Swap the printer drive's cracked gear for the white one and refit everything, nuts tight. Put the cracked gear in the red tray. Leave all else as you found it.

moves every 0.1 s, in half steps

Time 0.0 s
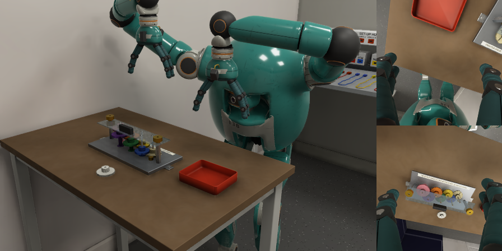C521 R469564558499600499592500460126t500425646i512574647m488574647e438525623 L523581507499600500408500539126t500575645i512426647m488426647e595534487

hold
R500496500 L500496500
R500486500e503486503 L500486500e497500497
R501474501e505470506 L500474500e496494498
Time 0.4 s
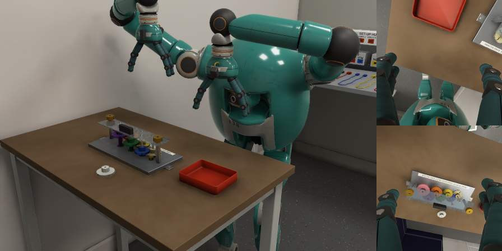C521 R469562558499600499592500460126t500425646i512574647m488574647e438523624 L523578507499600500408500539126t500575645i512426647m488426647e595534487

R501464501e507458507 L500462500e497484500
R500454500499500501500e509452508 L501454501499500501500e497474503
R500448500e514448509 L501448501e497468505
R501452501e512450508 L500452500e497468505
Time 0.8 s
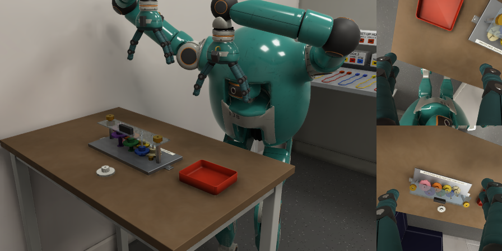C521 R469552558499600498592501460126t500425646i512574647m488574647e440513625 L523568507499600499408499539126t500575645i512426647m488426647e594528487

R501458501e509452508 L500458500e497466505
R500462500e508452509 L500462500e500464506
R500462500e511450509 L500460500e501462507
R500460500e512450511 L500460500e501462507
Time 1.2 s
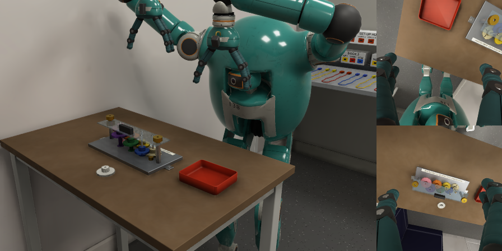C521 R469543558499600498592500460126t500425646i512574647m488574647e442502627 L523559507499600499408499539126t500575645i512426647m488426647e594520489

R501462501e512450511 L501462501497500500500e501464507
R501460501497500500500e511448512 L501460501e501462510
R500458500e515442514 L500458500e504456513
R499458501e518438514 L500458500e505456514
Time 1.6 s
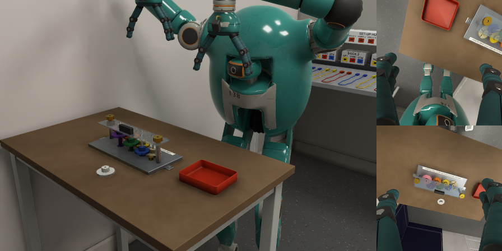C521 R469533558499600497592500460126t500425646i512574647m488574647e445490629 L523549507499600498408500539126t500575645i512426647m488426647e595511491

R501458501e519436512 L501458501e505456514
R501456501e522434513 L499456501e506454519
R500458500e525432513 L499458501e506454522
R500460500e528432510 L500462500e507456523
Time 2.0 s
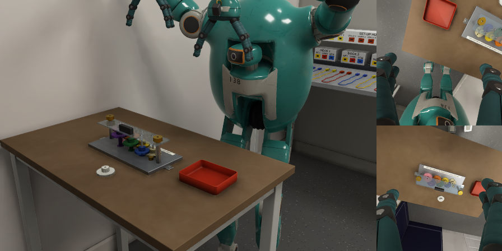C521 R469525559499600497592500460126t500425646i512574647m488574647e450476632 L523541507499600498408500539126t500575645i512426647m488426647e595501495

R499466499e528434507 L501470499e509462525
R497480497501500499500e530436503 L500482497503500500500e507470526
R497494494e521458497 L499496496e503486519
R499504496503500500500e506486492 L497508497503500500500
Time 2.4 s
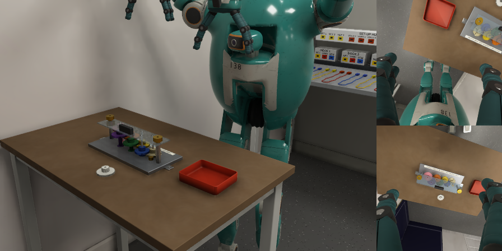C521 R469520558499600498592500460126t500425646i512574647m488574647e456463633 L523536507499600498408499539126t500575645i512426647m488426647e597495500

R497506497
L499496499500500500500
hold
hold
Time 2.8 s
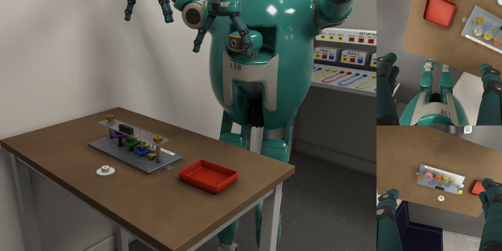C521 R469521558499600499592501460126t500425646i512574647m488574647e456463632 L523538507499600500408499539126t500575645i512426647m488426647e597496500

Rt500506500i500494500m500494500 L508500500499506499500t500493500i500507500m500507500
Rt500512500i500488500m500488500 L516506497499514499500t500488500i500512500m500512500
Rt500511500i500489500m500489500 L526514490500524500500t500489500i500511500m500511500
R501498501t500510499i500490499m500490499 L535520488500532500500t500491500i500511500m500511500
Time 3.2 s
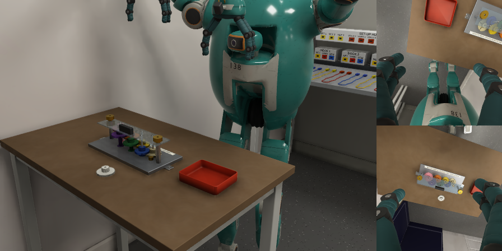C521 R469521558499600499592501460109t500436646i512562647m488562647e456463632 L527540505500600500414500551109t500564646i512438647m488438647e600497499

Rt500507500i500489500m500489500 L539524487500536500500t500493500i500511500m500511500
Rt500506500i500489500m500489500 L540524488500536500500t500494500i500511500m500511500
Rt500505500i500488500m500488500 L540524488500536500500t500494500i500511500m500511500
Rt500506500i500489500m500489500 L542524487500538500500t500494500i500511500m500511500
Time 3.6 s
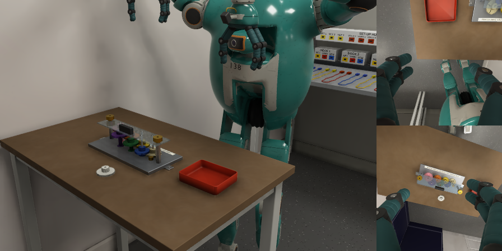C521 R469521558499600499592501460088t500444646i512549647m488549647e456463632 L536546503500600500432500573088t500556646i512451647m488451647e608502496

Rt500507500i500489500m500489500 L542524487500538500500t500493500i500511500m500511500
Rt500508500i500488500m500488500 L542524487500538500500t500492500i500511500m500511500
Rt500509500i500488500m500488500 L539526487500538500500t500491500i500512500m500512500
Rt500509500i500488500m500488500 L539526487500536500500t500491500i500512500m500512500
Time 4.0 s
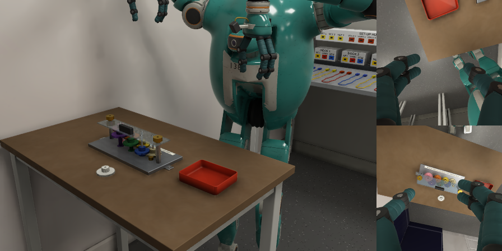C521 R469521558499600499592501460065t500453646i512535647m488535647e456463632 L545552499500600500456500590066t500547646i512464647m488464647e618506495

Rt500509500i500488500m500488500 L542524487500536500500t500491500i500512500m500512500
Rt500509500i500495500m500495500 L542524487500538500500t500491500i500506500m500506500
Rt500511500i500495500m500495500 L542526487500538500500t500489500i500505500m500505500
Rt500512500 L540526488500538500500t500488500
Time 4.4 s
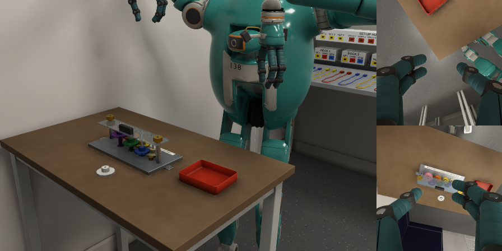C521 R469521558499600499592501460045t500465646i512527647m488527647e456463632 L554557497499600500482500598045t500535646i512473647m488473647e627510495

Rt500503499i500496499m500496499 L539524487500538500500t500497499i500504499m500504499
Rt500514496i500488497m500488497 L540526485500538500500t500486496i500513497m500513497
Rt500503499i500498499m500498499 L542526487500538500500t500495499i500503499m500503499
Rt500514497i500492498m500492498 L542526487500538500500t500484496i500509497m500509497
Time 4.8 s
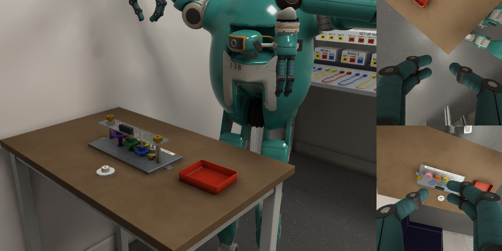C521 R469521558499600499592501460029t500475644i512520645m488520645e456463632 L563563494499600499511501599027t500524644i512480645m488480645e637514496

Rt500498502i500506502m500506502 L540524488500536500500t500502501i500494501m500494501
L540526488501536499500
Rt500495502 L540526485501538499500t500507502i500493502m500493502
Ri500503500m500503500 L540526485500538500500
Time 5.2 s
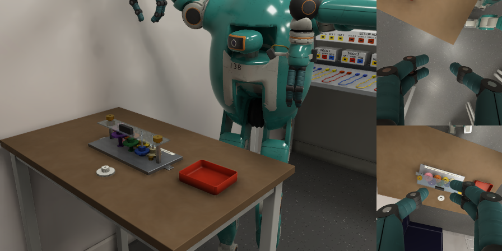C521 R469521558499600499592501460034t500474645i512525647m488525647e456463632 L572569491500600500539500592033t500526645i512475646m488475646e645516499

L542524487500538500500t500501501
L540526488500538500500
L540526488500538500500
L539526487500538500500
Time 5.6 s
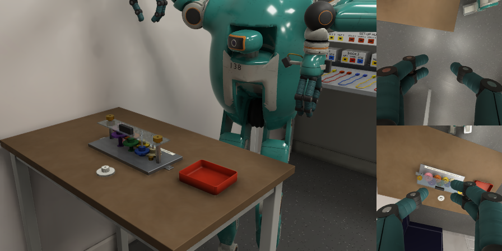C521 R469521558499600499592501460035t500474645i512526646m488526646e456463632 L581575488500600500563500577035t500527646i512475646m488475646e654518502

L539524487500534500500e532496517
L533522489500530500500
L526514493500524500500
L517512495500516500500
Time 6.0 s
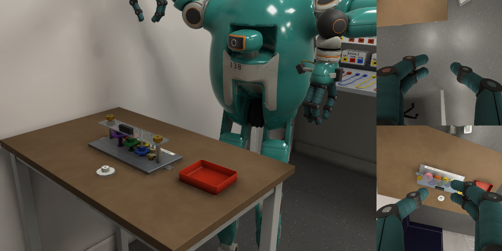C521 R469521558499600499592501460035t500474645i512526646m488526646e456463632 L588579486500600500578500563035t500527646i512475646m488475646e660517505

L509504498500508500500
hold
L500500500
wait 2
R500500500500502500500
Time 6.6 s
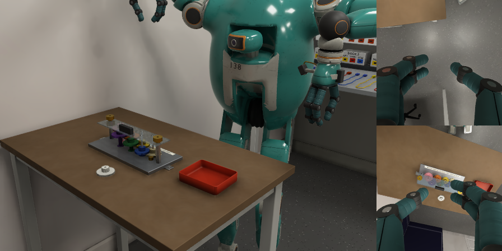C521 R469521558499600499592501460035t500474645i512526646m488526646e456463632 L588579485500600500579500561035t500527646i512475646m488475646e660518506

R499498501499504499500
R496496501499508499500
R493494504499512499500
R491494505497516500500
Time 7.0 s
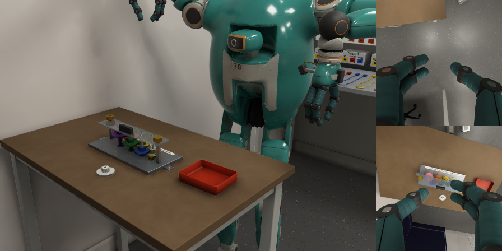C521 R468520558500600498590500456035t500474645i512526646m488526646e456463633 L588579485500600500579500561035t500527646i512475646m488475646e660518506

R491492505497520500500
R490490507496524498500
R487490506495528497500
R484488509495530497500
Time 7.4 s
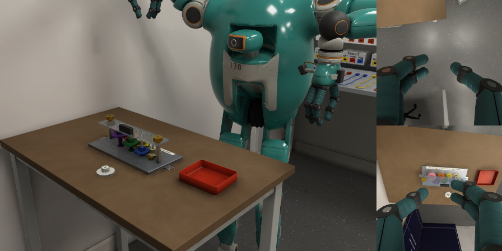C521 R466518559501600495580496440035t500474645i512526646m488526646e454465636 L588579485500600500579500561035t500527646i512475646m488475646e660518506

R484488512495534497500
R484488512495538497500
R484488512495542494500
R482488510493544493500
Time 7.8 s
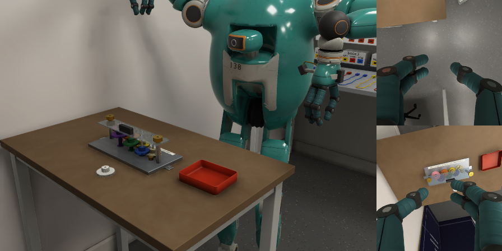C521 R462515562502599490559491420035t500474645i512526646m488526646e452468641 L588579485500600500579500561035t500527646i512475646m488475646e660518506

R482488510495546491500e492516524
R484490512493548490500e493516522
R485490511495550488500e487522522
R485490511495552486500e485526519
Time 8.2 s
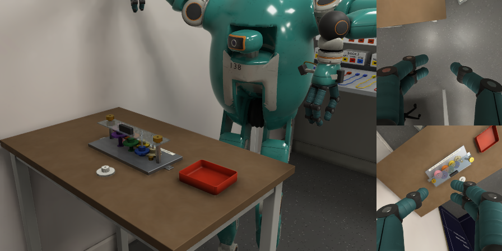C521 R459513564505599484526483405035t500474645i512526646m488526646e449473646 L588579485500600500579500561035t500527646i512475646m488475646e660518506

R484492509497554484500
R487496506498554483500
R488496505497556481500
R491498505498556480500e477538507
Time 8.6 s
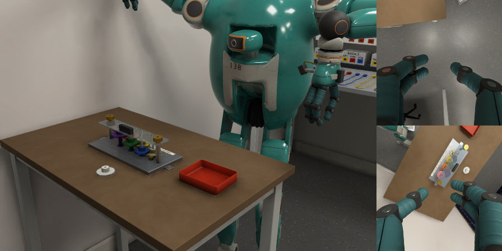C521 R456511566510597477483479404035t500474645i512526646m488526646e446479650 L588579485500600500579500561035t500527646i512475646m488475646e661518506

R494500503501556477500e477536502
R497500497504556478500e479532497
R500500494504556478500e481530493
R502500493506556476500e479532489
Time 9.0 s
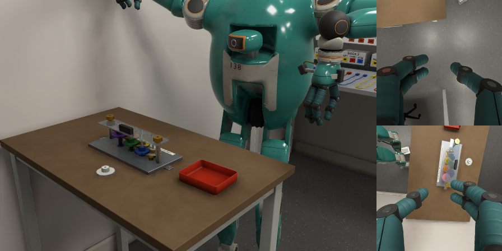C521 R455511565516595473446486417035t500474645i512526646m488526646e441487649 L588579485500600500579500561035t500527646i512475646m488475646e660518506

R505500490507554475500
R506500486510554475500e479528476
R512502484513552475500e475532466
R517500480514550477500e478528463
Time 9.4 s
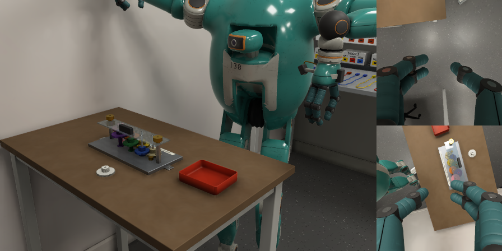C521 R457511562523593471414506449035t500474645i512526646m488526646e437493644 L588579486500600500579500561035t500527646i512475646m488475646e660518506

R518498478515552478500e484518464
R520496477515550481500e485516462
R523500469518548481500e484516452
R526512448521548479500e481520428
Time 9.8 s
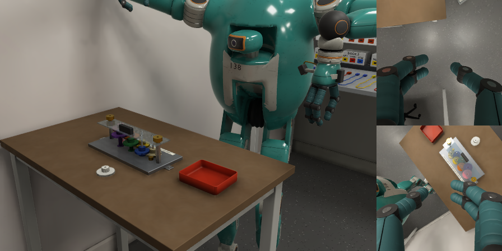C521 R461511557527592473404524486035t500474645i512526646m488526646e433497635 L588579486500600500579500561035t500527646i512475646m488475646e661518506

R528524424522544480500e484524407
R531540405521534484500e490526393
R531552397516522488500e499528391
R534560400515514492500
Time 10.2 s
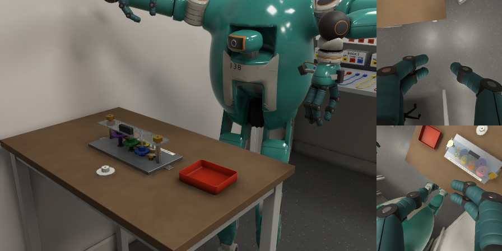C521 R468519538533592479408536515035t500474645i512526646m488526646e431502612 L588579485500600500579500561035t500527646i512475646m488475646e660518506

R539568403514510495500 L500500500
R546572408514510498500
R553572415513508502500
R558572424511506503500
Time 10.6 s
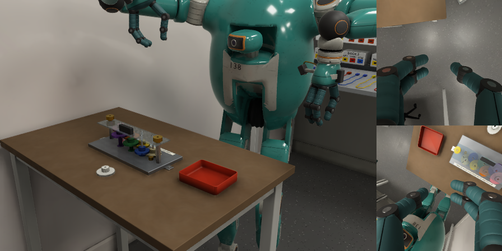C521 R478535518534593488410536525035t500474645i512526646m488526646e436509590 L588579485500600500579500561035t500527646i512475646m488475646e660518506

R562572431511506506500
R563570438511506509500
R565566444509506510500
R565566450508504512500
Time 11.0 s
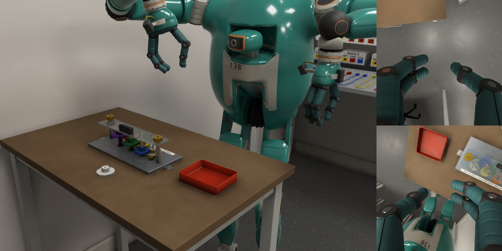C521 R490548505529596494410529531035t500474645i512526646m488526646e446515572 L588579485500600500579500561035t500527646i512475646m488475646e660518506

R565564458508502512500
R561558467505502512500
R558554469504502513500e548508455
R555550475502502514500
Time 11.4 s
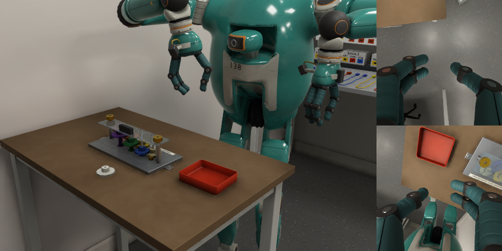C521 R505563496519598500408518535035t500474645i512526646m488526646e458518560 L588579485500600500579500561035t500527646i512475646m488475646e660518506

R551546479502502514500
R548540481501500513500
R543536485499500511500
R539532489499500511500
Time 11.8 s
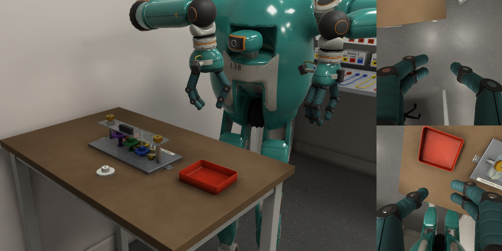C521 R515573492509600501407508535035t500474645i512526646m488526646e468520552 L588579485500600500579500561035t500527646i512475646m488475646e660518506

R535530491500500508500
R529524490498500507500
R524520494498500507500
R519516497500498506500
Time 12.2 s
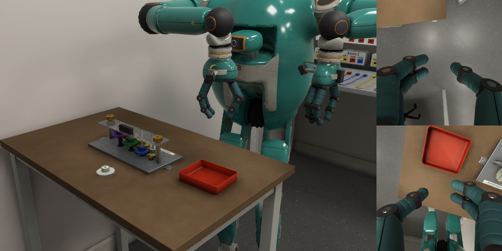C521 R522578490502600500406502535035t500474645i512526646m488526646e475522549 L588579485500600500579500561035t500527646i512475646m488475646e660518506

R514512498500498506500
R509508498
hold
hold
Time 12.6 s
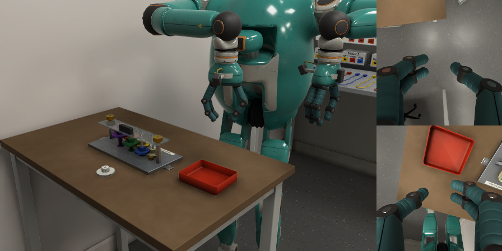C521 R524580489500600500406500534035t500474645i512526646m488526646e477523547 L588579485500600500579500561035t500527646i512475646m488475646e660518506

R500500500
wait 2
B500500498
B501499491
B503497480
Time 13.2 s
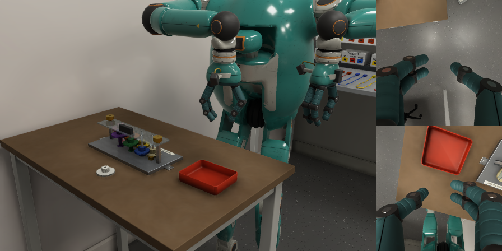C521 R523580490500600500406500535035t500474645i512526646m488526646e477523548 L587579485500600500580500560035t500527646i512475646m488475646e659518505

B504495468
B505494457
B507492447
B508491439
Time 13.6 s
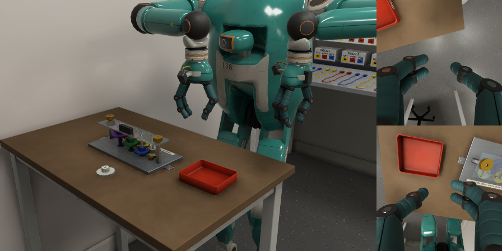C521 R502580497500600500413500549035t500474645i512526646m488526646e467523559 L565579482500600500588500548035t500527646i512475646m488475646e642518493

B508490433
B509489427
B509489424
B509489423
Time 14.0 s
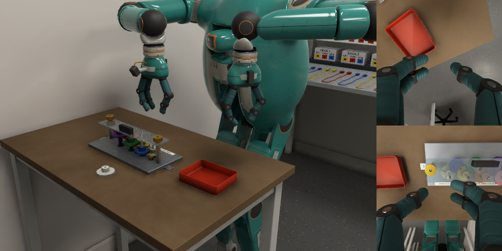C521 R476580510500600500424500565035t500474645i512526646m488526646e453523581 L535579484500600500595500530035t500527646i512475646m488475646e610518478

B509489423
B509489426
B509489430
B508490437
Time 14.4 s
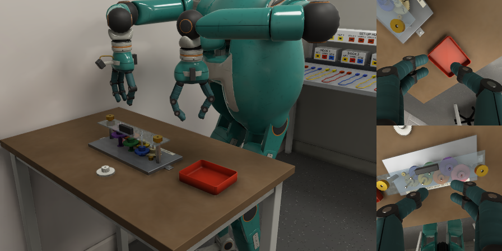C521 R451580532500600500440500580035t500474645i512526646m488526646e444523606 L502579493500600500600500508035t500527646i512475646m488475646e574518471

B507492444
B506494453
B504495464
B503496475
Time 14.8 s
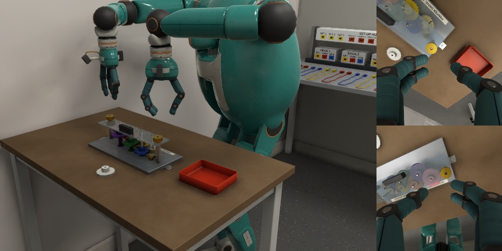C521 R436580550500600500453500589035t500474645i512526646m488526646e441523623 L481579504500600500600500492035t500527646i512475646m488475646e550518470

B502498487
hold
hold
hold
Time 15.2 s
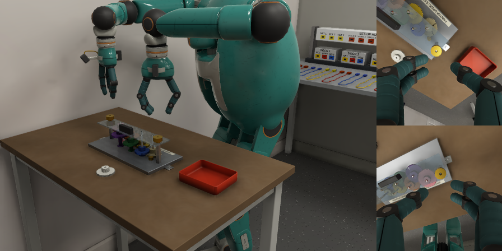C521 R435580551500600500455500589035t500474645i512526646m488526646e441523626 L480579504500600500600500491035t500527646i512475646m488475646e546518470

hold
hold
hold
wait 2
R500502500 L500502500
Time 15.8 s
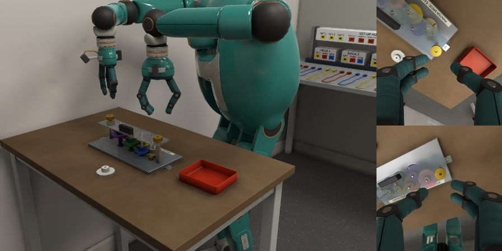C521 R435580551500600500455500589035t500474645i512526646m488526646e441523626 L480579505500600500600500491035t500527646i512475646m488475646e546518470

R497516500500504500500 L497518500500504500500
R497530500500508500500 L496534501500508500500
R497538500500514500500 L494542500500514500500
R496536498500520500500 L496540498500518500500
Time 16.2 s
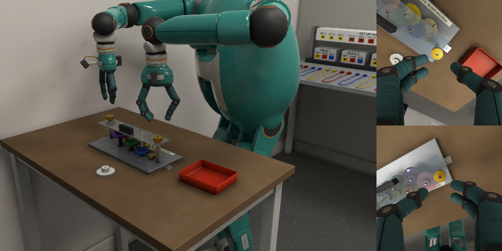C521 R435584551500600500458500591035t500474645i512526646m488526646e441526625 L479584505500600500599500486035t500527646i512475646m488475646e545521470

R499528499500518500500 L497530500500516500500
R500516500500512500500 L500518500500510500500
R500506500
hold
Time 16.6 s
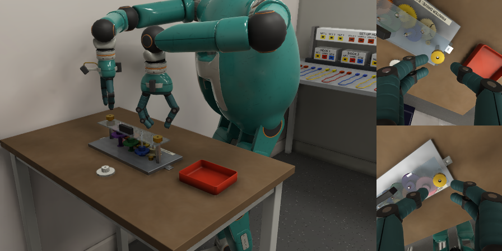C521 R434590551500600500469500595035t500474645i512526646m488526646e441528625 L478590504500600500597500477035t500527646i512475646m488475646e545523471

hold
R497512500500510500500 L497508500500512500500
R493524501500518500500 L494518500500522500500
R493536501500512500500 L496534501500516500500
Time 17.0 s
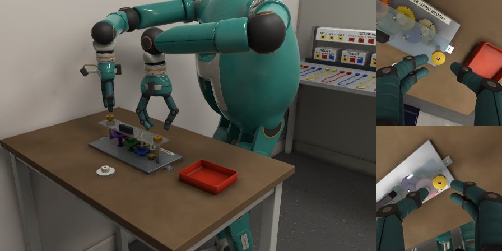C521 R433592551500600500476500597035t500474645i512526646m488526646e442530625 L478592504500600500595500469035t500527646i512475646m488475646e544524471

R497542500 L497542500
R500536500 L500538500
R500524500 L500526500
R501512501 L501514501
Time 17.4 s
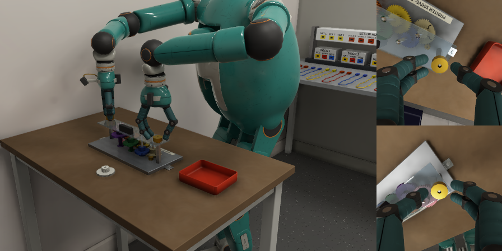C521 R433600551500600500477500597035t500474645i512526646m488526646e443534625 L477599505500600500594500467035t500527646i512475646m488475646e543528471

hold
hold
hold
Rt500505500i500495500m500495500 Lt500495500i500505500m500505500
hold
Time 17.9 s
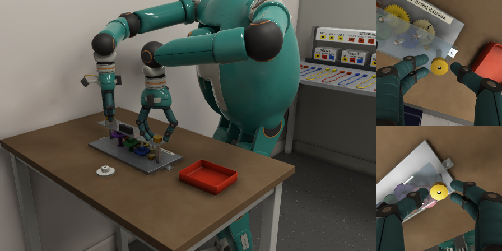C521 R433600552500600500477500597033t500475646i512525646m488525646e443534625 L478600505500600500594500467033t500526646i512476647m488476647e543528471

Rt500505500 Lt500495500i500505500m500505500
Rt500505500i500495500m500495500 Lt500495500i500505500m500505500
Rt500501500i500495500m500495500 Lt500495500i500505500m500505500
Rt500499500i500495500m500495500 Lt500500499i500505500m500505500
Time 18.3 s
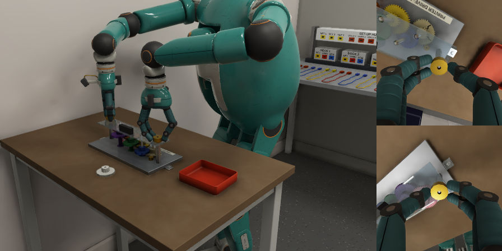C521 R433600551500600500477500597024t500479646i512520647m488520647e443534625 L478600505500600500594500467023t500521646i512481647m488481647e544528471

Ri500495500m500495500 Lt500501499i500505500m500502500
Ri500501500m500495500 Lt500497499i500501500
Ri500501500m500495500 Lt500486496i500506497m500507497
Rt500511496i500492497m500494497 Lt500477491i500513494m500514494
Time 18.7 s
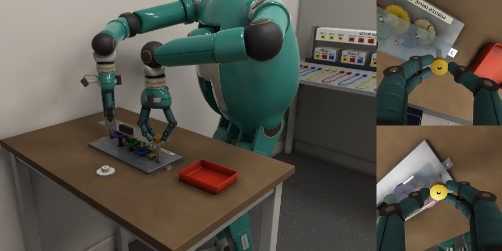C521 R433600552500600500477500597023t500477646i512518647m488515647e443534625 L478600505500600500594500467020t500520645i512484647m488483647e543528471

Rt500519493i500485495m500488495
Rt500513496i500489497m500491496 Lt500481492m500514495
R499500499500492500500t500514495i500489496m500489496 L497498500500492500500t500480492i500513495m500515495
R499500499500474500500t500516494i500487495m500487495 L497498500500474500500t500478490i500515494m500517494
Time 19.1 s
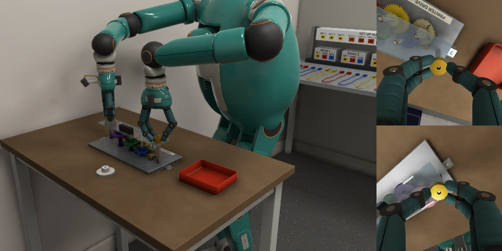C521 R433600552500600500475500597019t500480645i512516647m488514646e443534625 L478600505500600500595500469017t500518645i512485646m488484646e544528471

R499500499500446500500t500518493i500485494m500486494e499490499 L497498500499446501500t500475488i500517493m500518492
R500500500499418499500t500519492i500484494 L497498500499418501500t500474487i500518492m500519491
R500500500499402499500t500520491i500483493m500484493 L499498499500402500500
R500500500499396499500t500521491 L499498499500396500500m500519492
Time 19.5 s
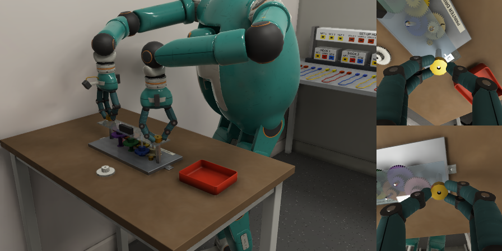C521 R433600552500600500428500569018t500481645i512516646m488514646e442533625 L478600505500600500597500522016t500518645i512485646m488484646e544529471

R500500500499396499500e500492500 L499498499497394500500
R500500500499396499500i500483493m500484493 L499498499497394500500
R500500500499396501500t500521490i500482493m500483493 L499498499500394500500
R500500500499394501500 L499498499500396500500e500500500
